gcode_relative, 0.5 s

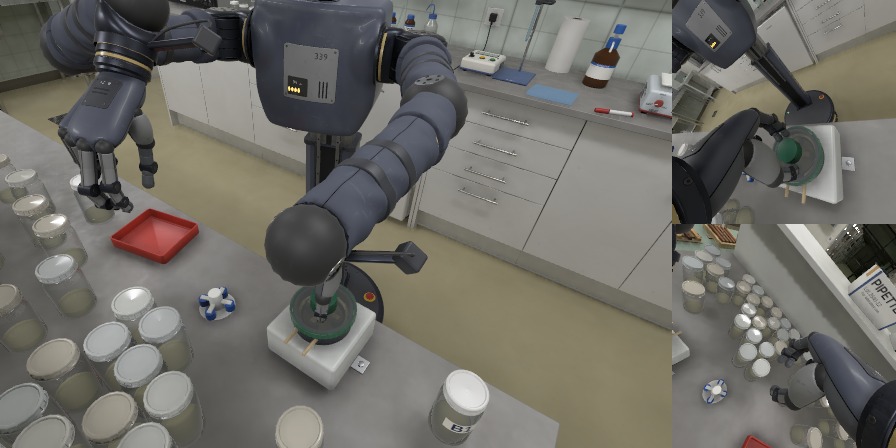R 610 -72 251, 0 0 -100, 100 0 0, 37, tips 15 21 124, 23 73 125, 6 73 125, -10 40 66, -22 39 60. L 588 179 111, 0 0 -100, 97 24 0, 45, tips 15 -17 124, 23 -77 125, 6 -77 125, -10 -40 66, -21 -39 60. Base. Camera 931 272 535, -76 -18 -63, -27 96 5

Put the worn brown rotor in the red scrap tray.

T1 G91 G1 X0.0 Y0.0 Z0.0 A0.0 B0.0 C0.0 S37.3
T2 G91 G1 X0.5 Y0.3 Z-0.1 A-0.2 B0.1 C0.1 S35.6
T2 M100 (thumb) 0.1 -4.8 0.0
T2 M100 (index) 0.0 5.0 0.0
T2 M100 (middle) 0.0 5.3 0.0
